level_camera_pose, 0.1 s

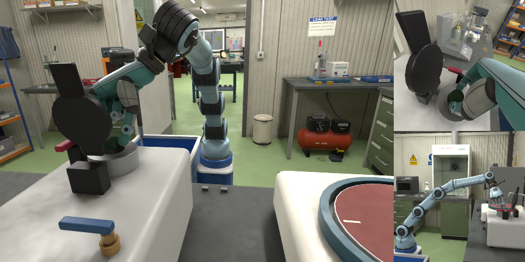R -180 168 433, -6 93 -37, -99 0 16, 17, tips 18 32 148, 19 78 149, 8 54 75, -12 51 67, -26 50 61. Camera 434, -1 35 94, 100 4 0
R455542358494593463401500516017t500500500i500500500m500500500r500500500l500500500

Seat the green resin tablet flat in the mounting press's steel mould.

R455544358494593463401500516001t501513497i501488497m500499501r500499500l501500500
